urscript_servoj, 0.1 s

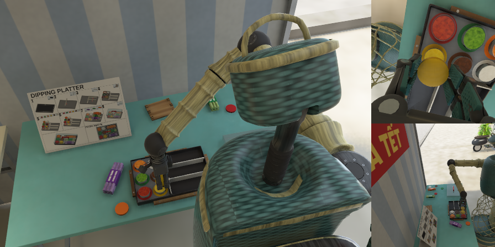R joints 100 -3 60 113 88 58 23, 452 225 897, 0 0 -100, 100 2 0, 54. Torso joints 766. Base. Camera -292 244 2039, 66 -12 -74, -21 -98 -3
servoj([1.7494, -0.0596, 1.0393, 1.9672, 1.5306, 1.0045, 0.3948])
rq_move(132)
set_torso([0.766])
set_base([0.000, 0.000, 0.0000])

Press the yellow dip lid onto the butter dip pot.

servoj([1.7430, -0.0661, 1.0357, 1.9583, 1.5275, 1.0030, 0.3948])
rq_move(154)
set_base([0.000, 0.000, -0.0005])
